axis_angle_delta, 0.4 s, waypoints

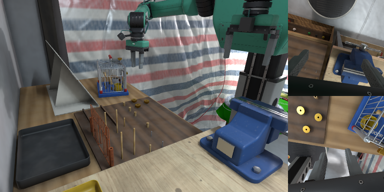R 398 -377 170, 0 1 -100, 24 -97 -1, 37. L 323 100 283, 0 0 -100, 0 100 0, 110. Base. Camera 911 373 387, -55 -74 -39, -81 59 2

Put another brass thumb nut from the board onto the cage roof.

right position: 0.9 8.1 -4.3; rotation: 0.01 -0.01 1.00 26.3
left position: 0.0 0.0 0.0; rotation: -0.82 0.57 0.01 0.1
base: 0.0 0.0 0.0
